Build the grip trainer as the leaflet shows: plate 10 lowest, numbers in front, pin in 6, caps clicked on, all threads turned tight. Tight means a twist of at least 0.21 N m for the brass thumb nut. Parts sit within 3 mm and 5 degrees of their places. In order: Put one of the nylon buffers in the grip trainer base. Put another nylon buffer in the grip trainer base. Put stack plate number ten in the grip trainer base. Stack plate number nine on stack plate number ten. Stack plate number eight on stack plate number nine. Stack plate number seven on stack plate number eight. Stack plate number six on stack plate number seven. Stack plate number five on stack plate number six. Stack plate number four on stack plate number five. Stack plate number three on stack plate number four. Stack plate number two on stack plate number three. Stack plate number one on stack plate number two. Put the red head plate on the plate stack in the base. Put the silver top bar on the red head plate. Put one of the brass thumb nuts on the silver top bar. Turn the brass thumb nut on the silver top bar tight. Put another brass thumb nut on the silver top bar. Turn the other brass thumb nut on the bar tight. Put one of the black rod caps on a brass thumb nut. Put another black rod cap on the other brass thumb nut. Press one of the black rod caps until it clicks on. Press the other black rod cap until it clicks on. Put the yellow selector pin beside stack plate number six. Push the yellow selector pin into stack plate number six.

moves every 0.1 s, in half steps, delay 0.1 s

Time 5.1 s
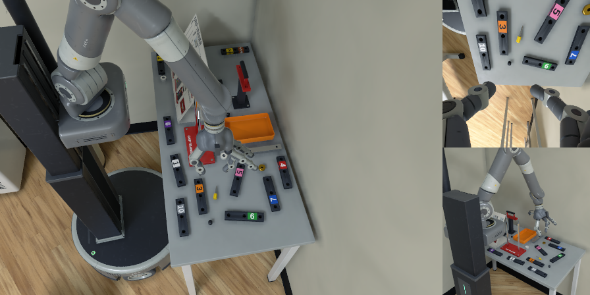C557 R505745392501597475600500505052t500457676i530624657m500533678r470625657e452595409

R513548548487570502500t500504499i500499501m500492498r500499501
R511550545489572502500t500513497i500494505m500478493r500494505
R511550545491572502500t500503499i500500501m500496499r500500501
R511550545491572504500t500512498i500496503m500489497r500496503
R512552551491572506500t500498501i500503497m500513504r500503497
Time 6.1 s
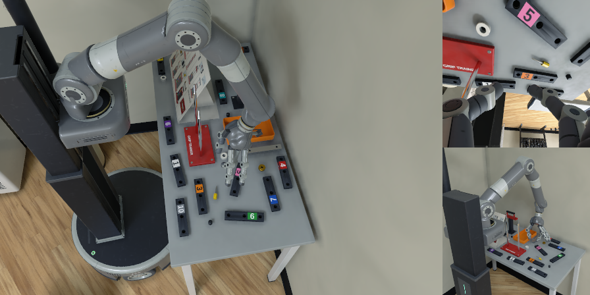C557 R512776424456589490521500402041t500466675i530624657m500531678r470624657e490631421

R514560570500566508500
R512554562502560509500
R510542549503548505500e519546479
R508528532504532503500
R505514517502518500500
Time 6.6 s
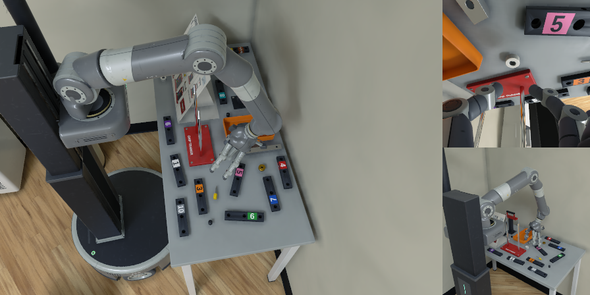C557 R515789440450585515471499404042t500466675i530624657m500531678r470624657e497647419

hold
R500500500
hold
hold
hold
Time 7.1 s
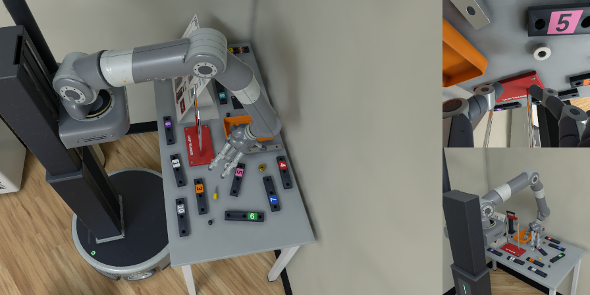C557 R515790441451586516468500405042t500466675i530624657m500531678r470624657e497647418

hold
R502500492500502500500
R506500483500504500500
R510500469500508500500
R515500458500510500500
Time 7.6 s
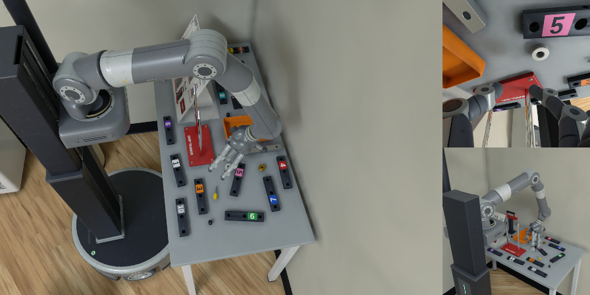C557 R516790437452586518465500406042t500466675i530624657m500531678r470624657e497647416

R515498454500510500500
R515498458500508500500
R510500469500506500500
R506500479500504500500
R502500488
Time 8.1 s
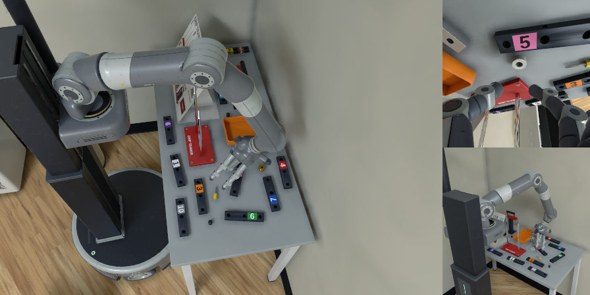C557 R520789428453586521458500409042t500466675i530624657m500531678r470624657e497648410

R501500496500502500500
hold
hold
R500512502
R500526502
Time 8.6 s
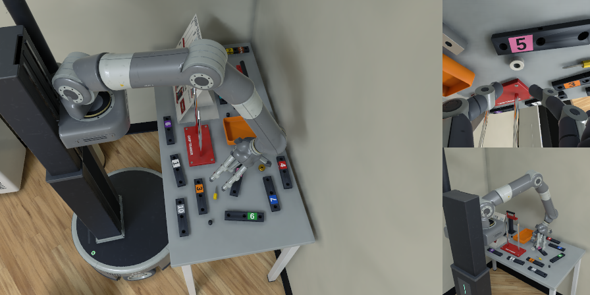C557 R520790427453586522458500409042t500466675i530624657m500531678r470624657e497649410

R498542500
R500548500e510540492
R498544500
R500532500500500498500
R500522500
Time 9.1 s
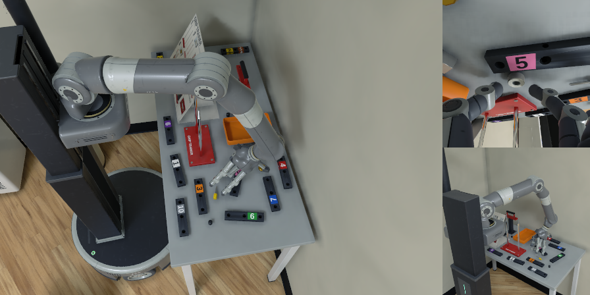C557 R519802427453585522458500409042t500466675i530624657m500531678r470624657e499659409

R502512500
hold
R500502500t500500501
Rt500507501m500492500
Rt500511501m500488500
Rt500505500m500497500
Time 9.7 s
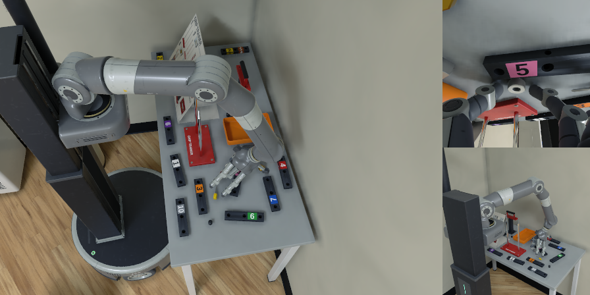C557 R520803427454586522458501409037t500468676i530624657m500528678r470624657e500660409

Rt500505499i500499502m500495499r500499502
R496504497t500508498i500496504m500490497r500496504
Rt500510497i500493506m500487496r500493506
Ri500493506r500493506
Ri500492506r500492506
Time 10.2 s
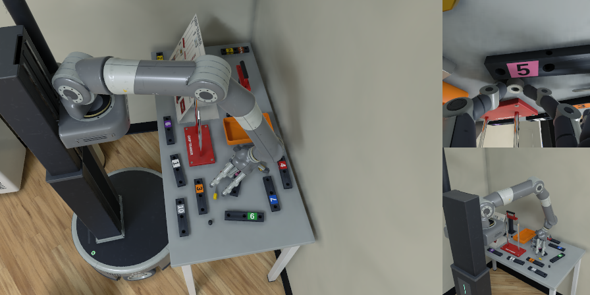C557 R520803427454586523458501409025t500473676i530620661m500521677r470620661e500660408

Ri500492506r500492506
Ri500492506r500492506
Ri500492505r500492505
Ri500492505r500492505
Ri500492505r500492505
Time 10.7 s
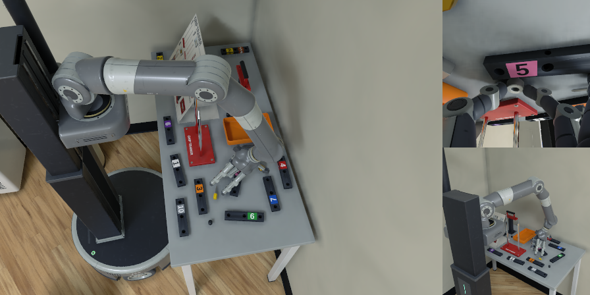C557 R520803427454586522458500409025t500473676i530613666m500521677r470608670e500660409

R498500500i500492505r500492505
R498492500
R498478502i500492505r500497502
R498464502i500492505r500499500
R495444503502498500500t500506498i500492505m500494498
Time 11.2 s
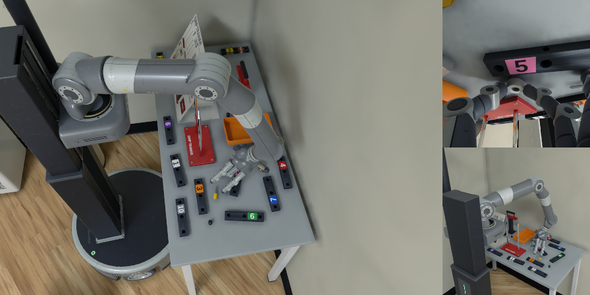C557 R520800427454586522458500409024t500473676i530605671m500521677r470600675e499655409

R491426506500494500500t500504499i500495502m500497499r500502498
R482408511500492500500i500500499m500496499
R477394514500492502500i500504497r500504497e463410509
R474386515500490502500t500505499m500494498r500503499e457408510
R472384517502490502500t500506499i500501500m500492498r500500501
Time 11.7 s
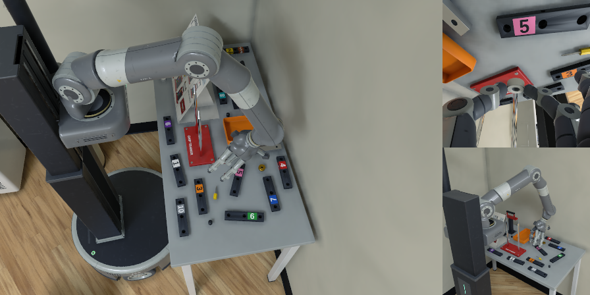C557 R515775430453586519463500407026t500474676i530601673m500522678r470602673e490632412

R472384519502490502500i500497502m500491497r500496502
R472384517500490502500t500507498i500494503m500490497r500496502
R472382515500488502500t500508497i500494503m500488496
R472382515501488504500r500496502e436432511
R468388518501486504500i500497501e436438511
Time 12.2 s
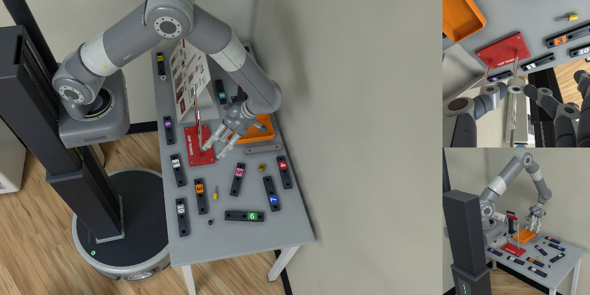C557 R507743434452587514473501404024t500474676i530597675m500522678r470600674e472609417

R464398517500478502500e436446515
R456418517500470502500
R443446517499464504500
R445474517499466504500
R456494514500476502500
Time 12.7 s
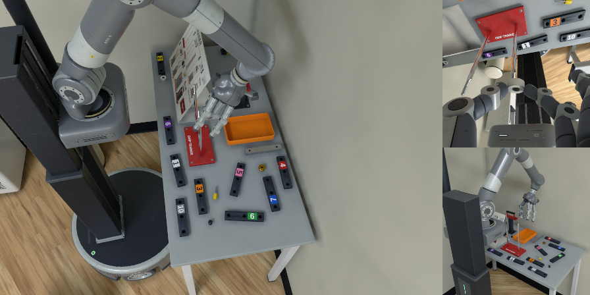C557 R495721438449586501498500400024t500474676i530595676m500522678r470596676e456596422

R474502509500486502500t500506499m500490497r500498500
R489500504t500504499i500501500m500493498r500500499
Rt500503499i500506498m500495498r500505497
Ri500508496r500509496
Ri500508496r500509496
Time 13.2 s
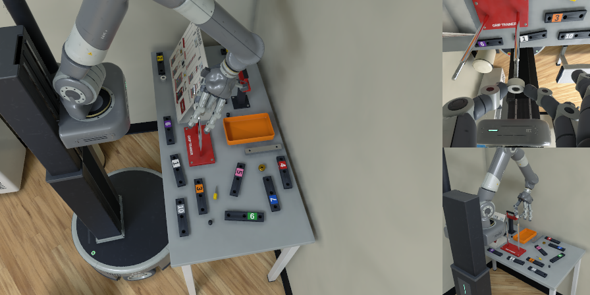C557 R490721440449586496507500400025t500474676i530598675m500522678r470597675e454595423

R500502500i500506496r500507497
R500506500
R500514500i500503498r500503498
R500520500
R502528502
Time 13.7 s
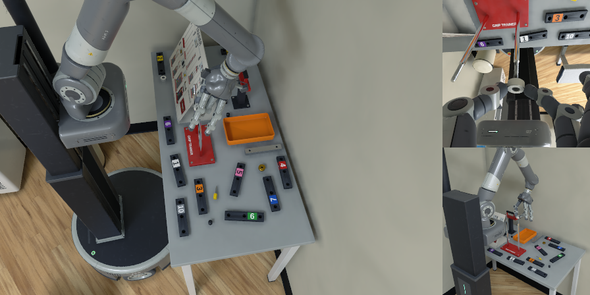C557 R490723440449586497506500400025t500474676i530606670m500522677r470606671e456596423

R500536502
R500542500
R500546500
R500554500
R500564500
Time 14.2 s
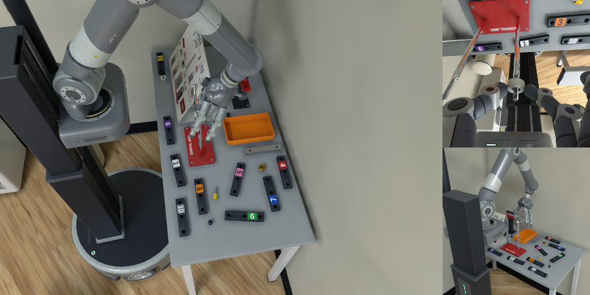C557 R490734440448586497506500400025t500474676i530606670m500522677r470607670e464602423

R500578500t500505499i500500501m500493498r500499501
R498596500i500498502m500492498r500497502e560554494
R500608500t500506499i500494504m500491498r500494503
R500612500t500507498m500489497r500493503
R498612502i500495502m500488497r500493503
